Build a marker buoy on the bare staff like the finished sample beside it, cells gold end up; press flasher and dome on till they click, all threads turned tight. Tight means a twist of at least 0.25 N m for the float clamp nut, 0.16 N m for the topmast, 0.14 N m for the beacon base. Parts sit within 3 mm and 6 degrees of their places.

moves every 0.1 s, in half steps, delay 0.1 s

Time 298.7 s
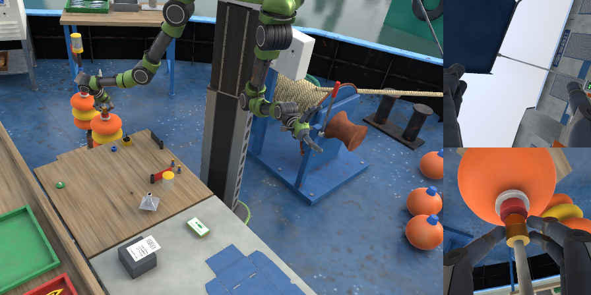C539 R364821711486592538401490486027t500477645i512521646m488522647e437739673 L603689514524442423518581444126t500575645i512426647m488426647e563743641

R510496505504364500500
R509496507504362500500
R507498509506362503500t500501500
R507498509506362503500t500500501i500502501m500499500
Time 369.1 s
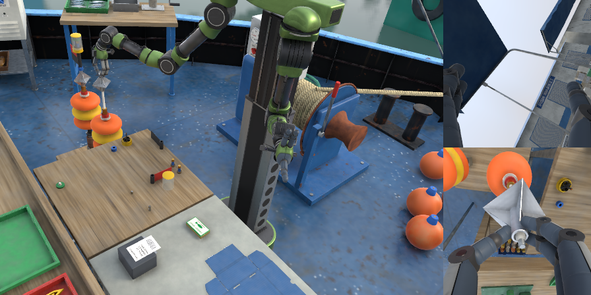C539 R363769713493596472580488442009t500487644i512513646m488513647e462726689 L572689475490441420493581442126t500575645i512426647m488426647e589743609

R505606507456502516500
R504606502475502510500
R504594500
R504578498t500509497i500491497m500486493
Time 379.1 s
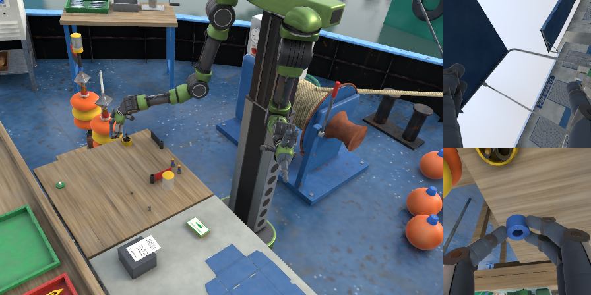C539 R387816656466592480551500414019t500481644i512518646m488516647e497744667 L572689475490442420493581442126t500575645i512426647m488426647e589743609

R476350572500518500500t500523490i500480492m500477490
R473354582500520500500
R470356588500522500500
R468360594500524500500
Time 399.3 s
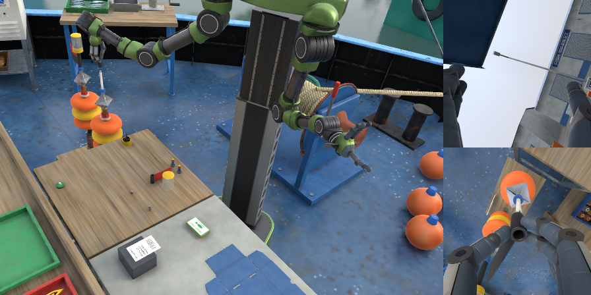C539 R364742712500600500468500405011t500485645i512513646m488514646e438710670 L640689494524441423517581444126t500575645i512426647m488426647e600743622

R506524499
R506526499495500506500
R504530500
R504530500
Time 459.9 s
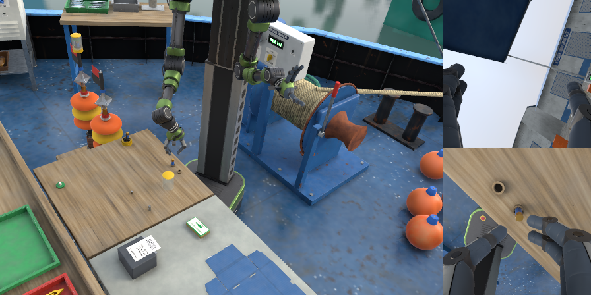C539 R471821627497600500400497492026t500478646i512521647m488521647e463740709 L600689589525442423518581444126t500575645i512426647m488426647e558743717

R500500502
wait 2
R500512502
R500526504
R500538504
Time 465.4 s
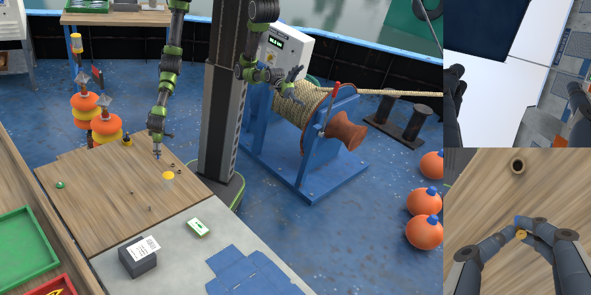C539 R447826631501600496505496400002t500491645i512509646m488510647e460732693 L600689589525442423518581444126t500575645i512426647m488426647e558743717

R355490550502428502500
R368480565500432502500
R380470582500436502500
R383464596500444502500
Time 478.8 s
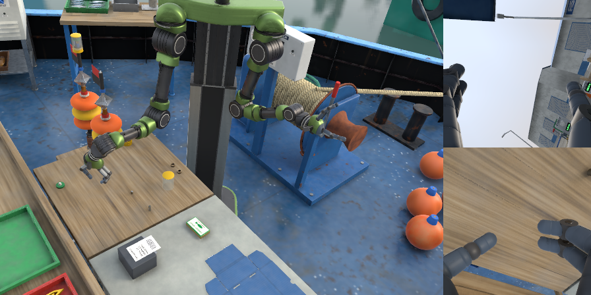C539 R385825569504600497596495473047t500467630i512531630m488532631e447776638 L646722576555442440540581457126t500575645i512426647m488426647e555776674

R344512535500502504500
R351512533
R361512530
R379516526502500504500 L502500502
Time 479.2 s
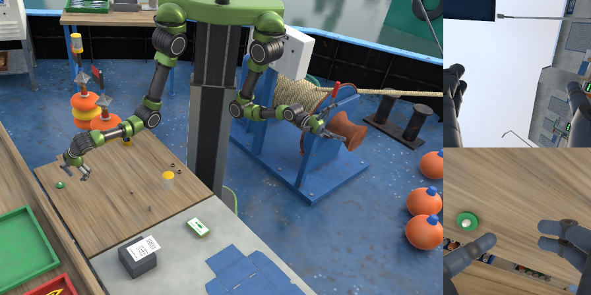C539 R361827574503600497596496472047t500467630i512531630m488532631e436772632 L646722576555441440540581457126t500575645i512426647m488426647e555776674

R398520521
R424530517504498502500
R447534511504498502500
R469528507
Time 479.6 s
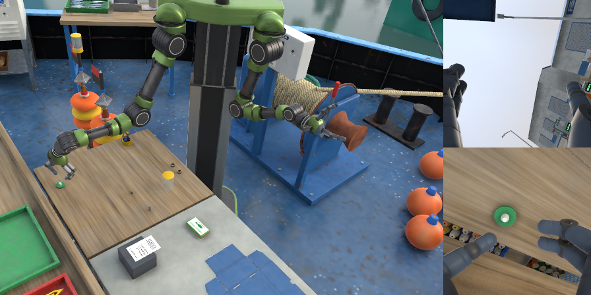C539 R343830577502600498596497472047t500467630i512531630m488532631e425767628 L646722576555441440540581457126t500575645i512426647m488426647e555776674

hold
hold
hold
hold
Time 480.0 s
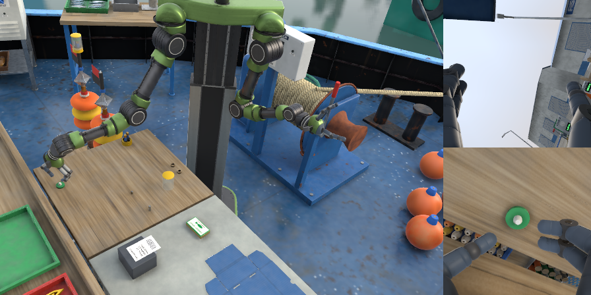C539 R339834578502600499596498473047t500467630i512531630m488532631e422765627 L646722576555441440540581457126t500575645i512426647m488426647e555776674

hold
hold
hold
R504496502
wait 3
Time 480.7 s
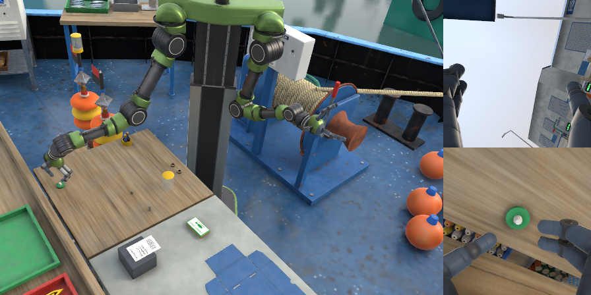C539 R339834578501600499596499473047t500467630i512531630m488532631e422765627 L646722576555441440540581457126t500575645i512426647m488426647e555776674

hold
R504512502
R504526502500498500500
R504538502
R502540500
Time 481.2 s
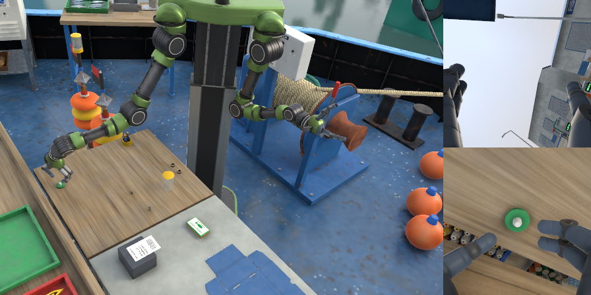C539 R340836578501600499596498473047t500467630i512531630m488532631e422765627 L646722576555441440540581457126t500575645i512426647m488426647e555776674

R502542502
R502540502
R502534502
R502528502
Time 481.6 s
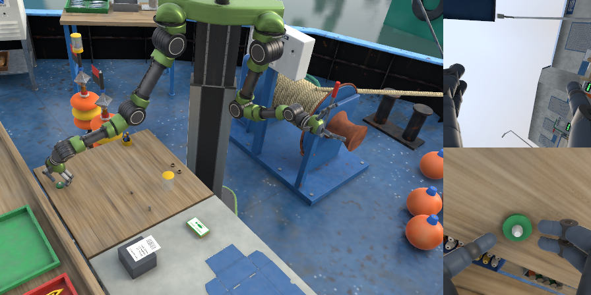C539 R340843578501600499597498474047t500467630i512531630m488532631e421764626 L646722576555441440540581457126t500575645i512426647m488426647e555776674

R502522502
R502518502
R502512502
hold
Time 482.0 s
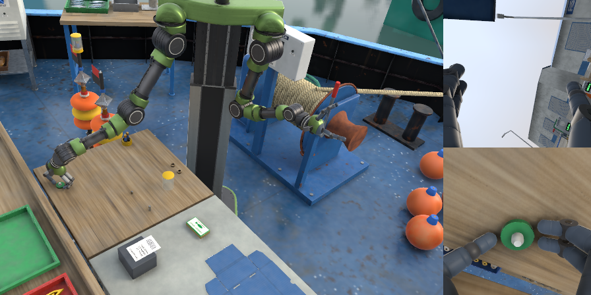C539 R340846578501600499596499474046t500468629i512531630m488532631e420763625 L646722576555441440540581457126t500575645i512426647m488426647e555776674

hold
Rt500504500i500496500m500497499
Ri500495500m500496499
Rt500504501m500495500
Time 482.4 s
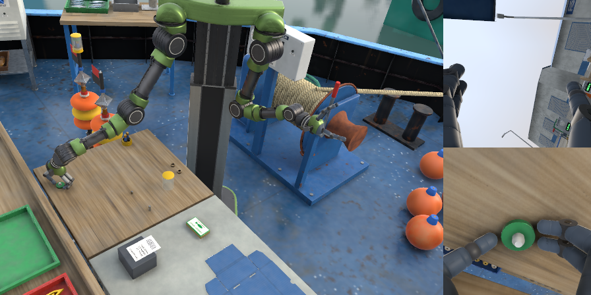C539 R339847578501600499596499474042t500470629i512529630m488530630e420762625 L646722576555442440540581457126t500575645i512426647m488426647e555776674

Rt500504500i500495500m500495500
Rt500504500i500495500m500495500
Rt500504500i500495500m500495500
Rt500499500i500495500m500495500
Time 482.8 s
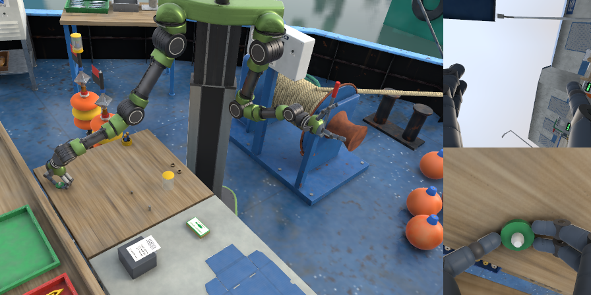C539 R339847578501600499597499474034t500473629i512524630m488525630e420762625 L646722576555441440540581457126t500575645i512426647m488426647e555776674

Rt500501500i500499500m500499500
Rt500504499i500498499m500498499
Rt500508497i500497498m500497498
hold
Ri500495498m500495498
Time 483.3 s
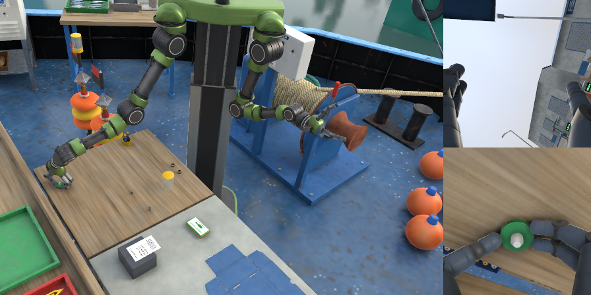C539 R339847578501600499597499474032t500474628i512523630m488524630e420763625 L646722576555441440540581457126t500575645i512426647m488426647e555776674

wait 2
R504486502
R504470502500502500500
R504446500500506500500
R506424499500512500500
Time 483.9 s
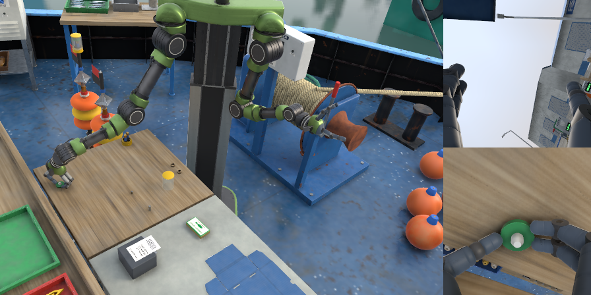C539 R340844578501600499596499473032t500474628i512523630m488524630e421763625 L646722576555441440540581457126t500575645i512426647m488426647e555776674

R514400495500518500500
R521382492500524500500
R525374488500528500500
R525380488500528500500
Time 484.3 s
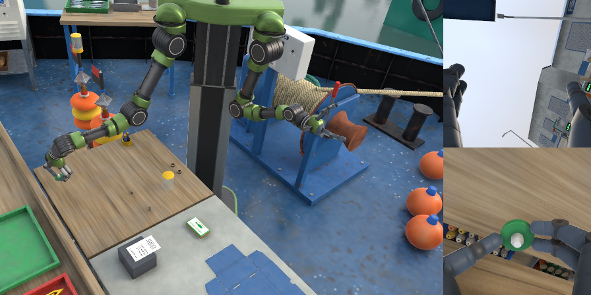C539 R341830577501600499593499464032t500474628i512523630m488524630e423765626 L646722576555441441540581457126t500575645i512426647m488426647e555776674

R525396492500526498500
R521416494500522498500
R514444497
R508468499
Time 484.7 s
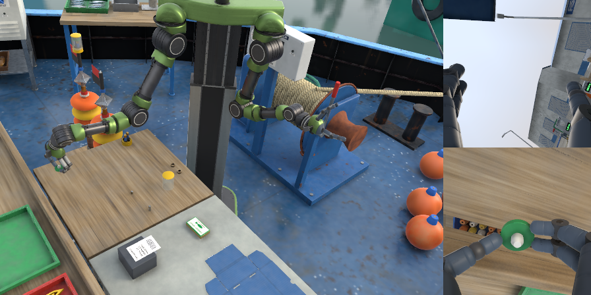C539 R345814575501600499587499451032t500474628i512523630m488524630e424765625 L646722576555441440540581457126t500575645i512426647m488426647e555776674

R504486500502504500500
hold
R502496502
R502496502500500500500
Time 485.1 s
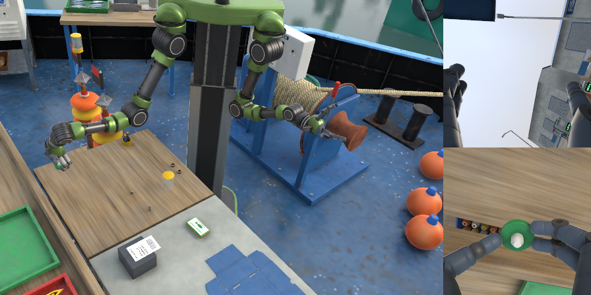C539 R345812575501600500586499450032t500474628i512523630m488524630e424764624 L646722576555441440540581457126t500575645i512426647m488426647e555776674

hold
B498505496
R502498502 B494514488
B490526479
B486536471
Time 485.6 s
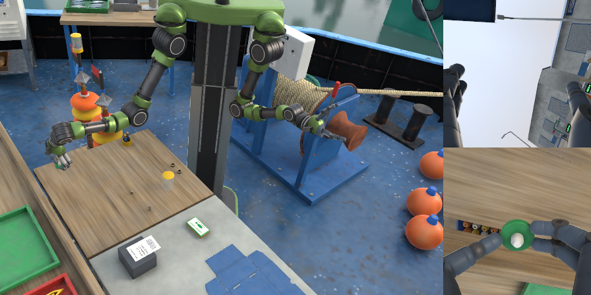C539 R346813580501600500585499448032t500474628i512523630m488524630e428765629 L646722574554441439539581456126t500575645i512426647m488426647e560776675

B482545465
B480552458
B478558453
B477562450
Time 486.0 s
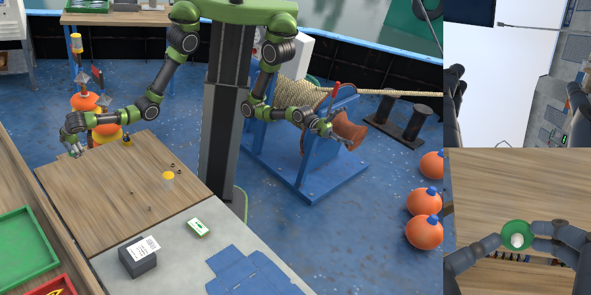C539 R357812606501600499579499439032t500474628i512523630m488524630e444765647 L656722569547441434534581452126t500575645i512426647m488426647e581776677

B476564449
B477565448
B477563449
B478560452
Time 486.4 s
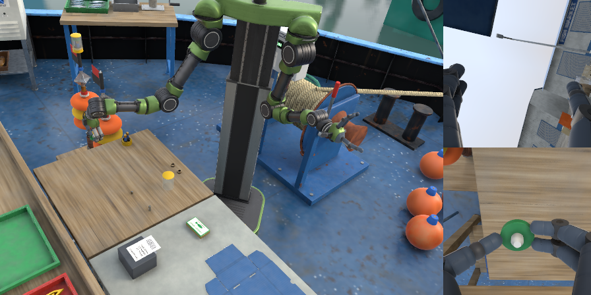C539 R375812640501600499569499428032t500474628i512523630m488524630e467764667 L665722558537441428526581448126t500575645i512426647m488426647e607776677

B479554456
B482547461
B485538468
B489529476
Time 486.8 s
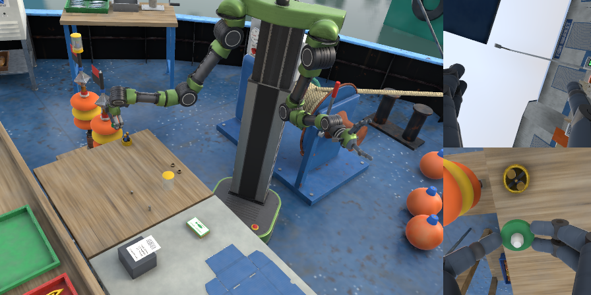C539 R394812665500600499560499420032t500474628i512523630m488524630e487764681 L672722548527442424520581445126t500575645i512426647m488426647e627776674

B492519485
B496509493
Rt500506499
hold
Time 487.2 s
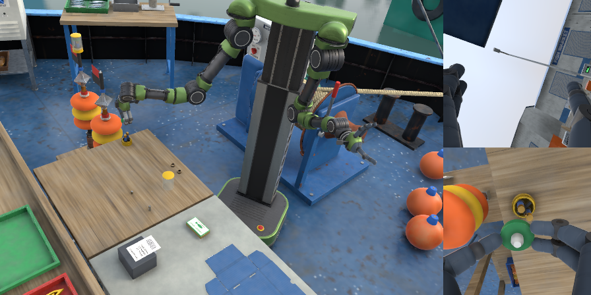C539 R401812673500600499557499418032t500474628i512523630m488524630e492764683 L674722544524442423517581444126t500575645i512426647m488426647e632776673

hold
hold
hold
hold
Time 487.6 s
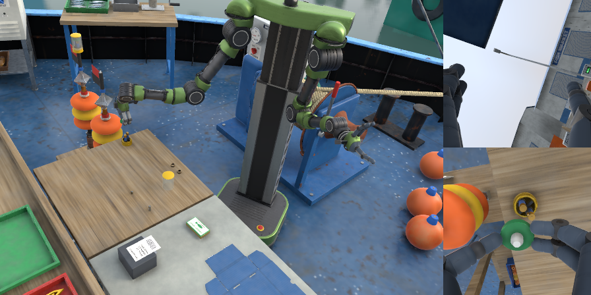C539 R399813673501600499557499418032t500474629i512523630m488523630e492764683 L672722545524441423518581444126t500575645i512426647m488426647e632776673

hold
hold
hold
R507528493
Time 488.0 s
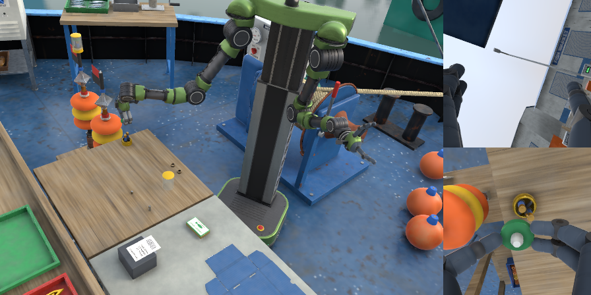C539 R400812673501600499557499418032t500474629i512523630m488523630e492764683 L673722545524442423518581444126t500575645i512426647m488426647e632776673

R511554485
R514572479
R514568479
R509548485
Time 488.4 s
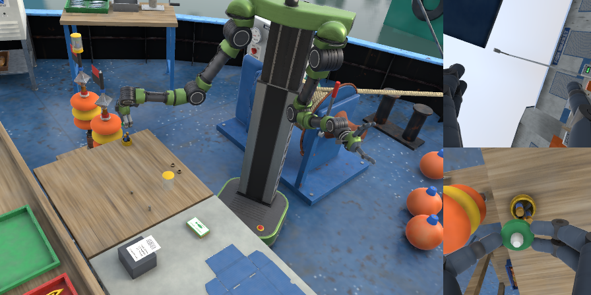C539 R401820671501600499557499418032t500474629i512523630m488523630e493765683 L673722545524441423518581444126t500575645i512426647m488426647e632776673

R507526491
R504510496
hold
hold
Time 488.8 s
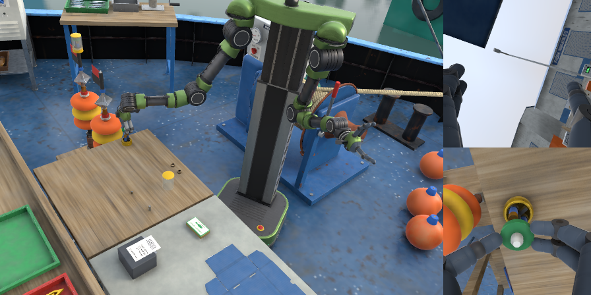C539 R402825669501600499557499418032t500474629i512523630m488523630e493765682 L672722545524441423518581444126t500575645i512426647m488426647e632776673

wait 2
R504500500502500502500
R504502500504500504500
R506504499503500506500
R506506499505500507500
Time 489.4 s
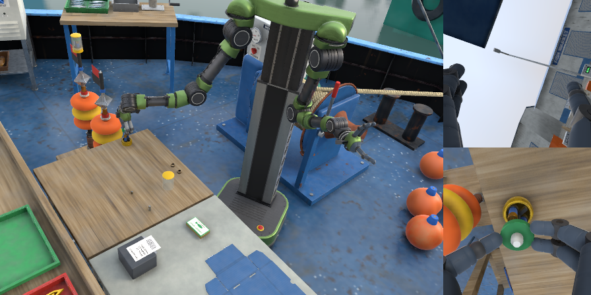C539 R402825669500600500557500418032t500474629i512523630m488523630e494765682 L672722545524441423518581444126t500575645i512426647m488426647e632776673

R506510499503500506500
R504512498
R504514500
R502512500
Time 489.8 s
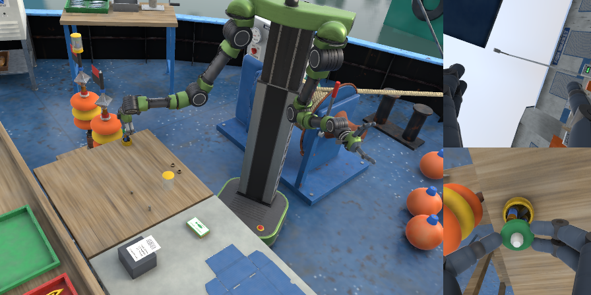C539 R402827668497600502557503418032t500474629i512523630m488523630e495766682 L673722545524441423518581444126t500575645i512426647m488426647e632776673

R502512502
R502512502
hold
hold
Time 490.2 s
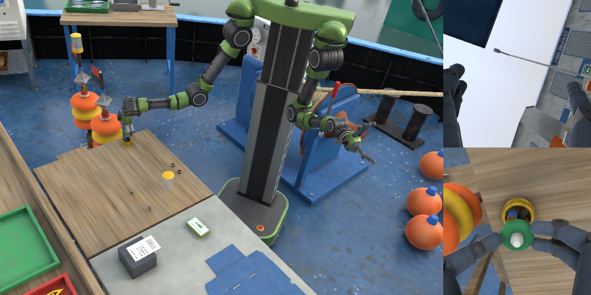C539 R402829668497600502557504418032t500474629i512523630m488523630e495766682 L672722545524441423518581444126t500575645i512426647m488426647e632776673

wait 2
Rt500509496i500493498m500494498
R502508500t500516491i500488495m500488495
R502512500t500522486i500483492m500483492
R502516500i500482492
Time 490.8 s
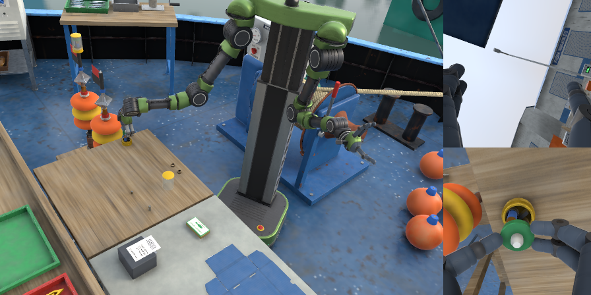C539 R402829669496600502557504418030t500476628i512523630m488523630e495766682 L673722545524442423518581444126t500575645i512426647m488426647e632776673

R504520500t500519489i500482491m500482491
R504524502t500517491i500481491
R504528502
R504532502500500498500t500518490i500482492m500482492
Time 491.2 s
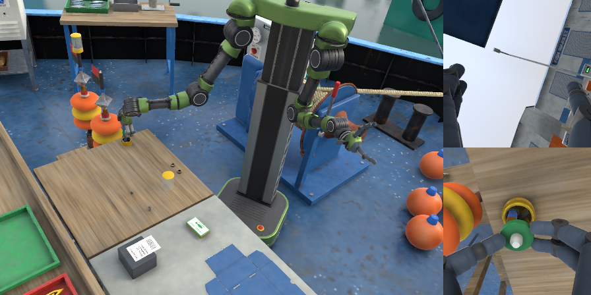C539 R402829668495600502557504418028t500478625i512523630m488523629e495766682 L673722545524442423518581444126t500575645i512426647m488426647e632776673

R504536502
R504540500
R504544502
R504548502
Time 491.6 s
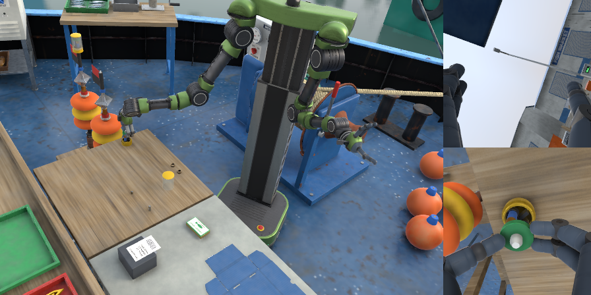C539 R402830668495600502557505418028t500478625i512522629m488523629e495766682 L674722545525442423517581444126t500575645i512426647m488426647e632776673

R494504501500500500500
hold
hold
hold
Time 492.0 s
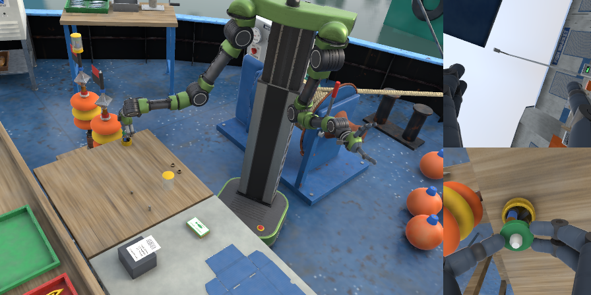C539 R402830668494600503557505418028t500478625i512522629m488523629e495766682 L673722545524442423518581444126t500575645i512426647m488426647e632776673

hold
L504500502
hold
R504504502
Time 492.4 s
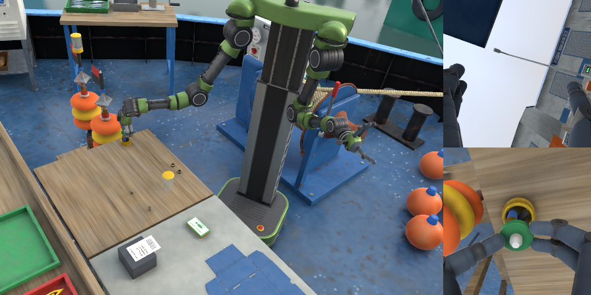C539 R401829668494600503557505418028t500478625i512522630m488523630e495766681 L673722545524442423518581444126t500575645i512426647m488426647e632776673

R504502502
hold
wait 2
R502498502
hold
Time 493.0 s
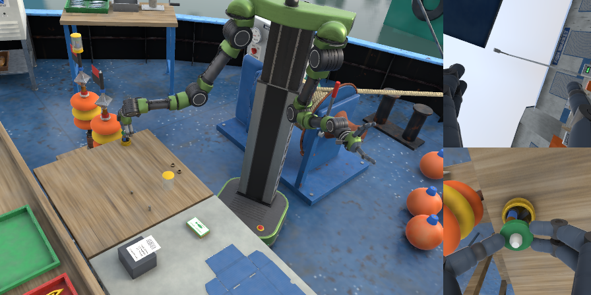C539 R401829668494600503557505418027t500478626i512522630m488523630e495766682 L673722545524442423518581444126t500575645i512426647m488426647e632776673

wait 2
Rt500514493i500488494m500488494
Rt500504499i500496499m500496499
Rt500499500i500501500m500501500
Rt500498500i500502500m500502500
R502500500t500498500m500502500
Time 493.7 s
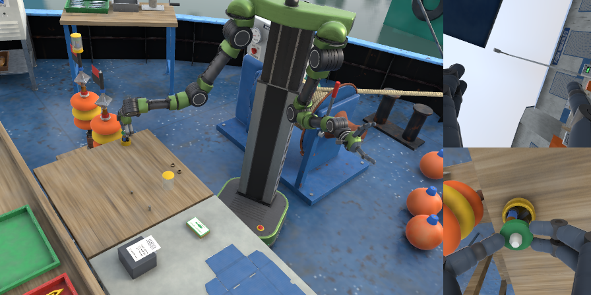C539 R401829668495600503557505418028t500477626i512522630m488523630e495766682 L673722545524441423518581444126t500575645i512426647m488426647e632776673

hold
Ri500501500m500501500
Rt500499500
hold
Rt500498501
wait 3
Rt500493508i500507507m500507507
Rt500478517i500523515m500522515
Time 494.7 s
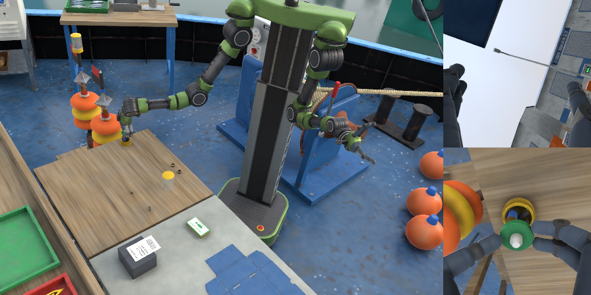C539 R401829668495600502557505418034t500474626i512524630m488525631e495766682 L673722545524441423518581444126t500575645i512426647m488426647e632776673

Rt500462519i500535516m500534516
Rt500462512i500537510m500536510
Rm500524503
Rt500486499i500516499m500516499
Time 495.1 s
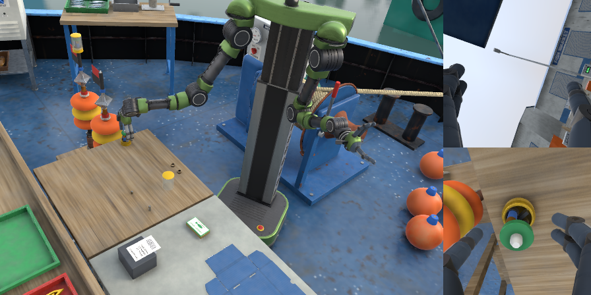C539 R401829668495600502557505418102t500439646i512558648m488558648e495766682 L673722545524441423518581444126t500575645i512426647m488426647e632776673

hold
Rm500504499
R502496500
R504486502
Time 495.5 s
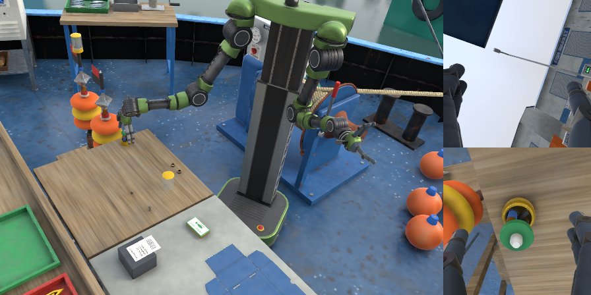C539 R401829668495600502557505418126t500425645i512574647m488574647e495766682 L673722545524441423518581444126t500575645i512426647m488426647e632776673

R506476503
R506464503
R504458500
R504456500
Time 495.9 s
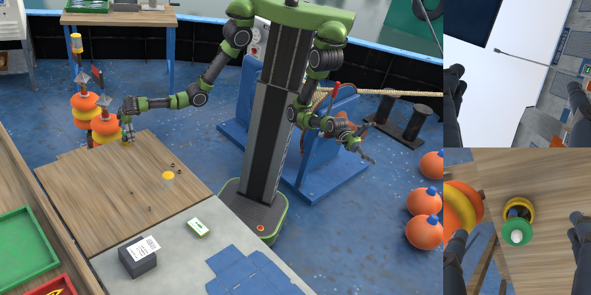C539 R401825668494600502557505418126t500425645i512574647m488574647e496766682 L673722545524441423518581444126t500575645i512426647m488426647e632776673

R504454500t500505500i500495500m500495500
R510450497498498502500t500512500i500488500m500488500
R519448490496496504500t500512500i500489500m500488500
R543450472491492507500t500511500i500489500m500489500
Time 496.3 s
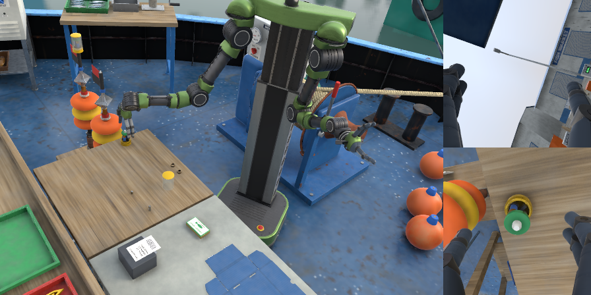C539 R402818668494600501557505418111t500435646i512563647m488563647e497767682 L672722545524441423518581444126t500575645i512426647m488426647e632776673

R566456454489490511500t500511500i500489500m500489500
R594468430489486513500t500511500i500489500m500489500
R616482414489486513500t500511500i500489500m500489500
R633498405489486513500t500510500i500490500m500490500
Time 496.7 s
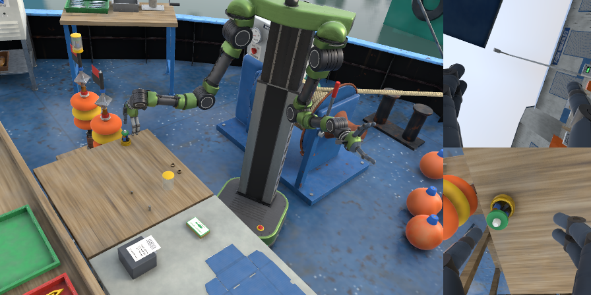C539 R412813661489599496561504421089t500447646i512553647m488552647e505771683 L673722545524441423518581444126t500575645i512426647m488426647e632776673

R641510404489488511500t500510500
R643522404489490509500t500502500i500498500m500498500
R643530406489492509500t500508499i500494499m500493499
R641534406489494507500t500499500i500499500m500499500
